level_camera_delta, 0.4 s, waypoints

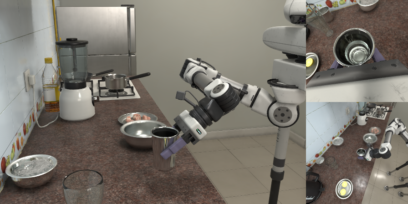R 26 365 774, -77 62 -14, -18 0 98, 67. Camera 492, 0 28 96, 100 0 0

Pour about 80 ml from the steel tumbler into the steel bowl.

R406492525506506504490
